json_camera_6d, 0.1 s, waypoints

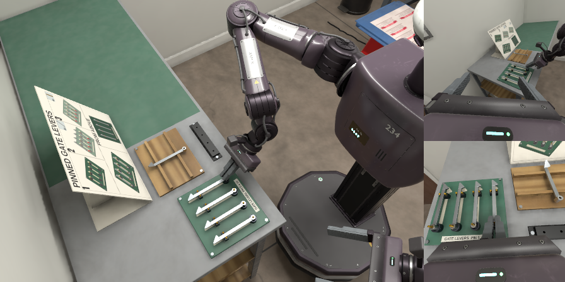R 43 110 1001, -52 72 45, -53 -69 49, 4. L 226 223 605, -85 -3 52, 43 -60 68, 110. Base. Camera 951, -7 -54 -84
{"right": {"position": [0.043, 0.110, 1.001], "rotation": [-0.665, -0.016, -0.746, -0.531, -0.692, 0.489], "gripper": 0.004}, "left": {"position": [0.226, 0.223, 0.605], "rotation": [-0.288, -0.802, -0.523, 0.433, -0.596, 0.676], "gripper": 0.110}, "base": [0.000, 0.000, 0.000]}

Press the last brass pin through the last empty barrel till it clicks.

{"right": {"position": [0.042, 0.110, 1.001], "rotation": [-0.666, -0.016, -0.746, -0.532, -0.692, 0.489], "gripper": 0.022}, "left": {"position": [0.226, 0.224, 0.605], "rotation": [-0.287, -0.803, -0.523, 0.433, -0.595, 0.677], "gripper": 0.110}, "base": [0.000, 0.000, 0.000]}
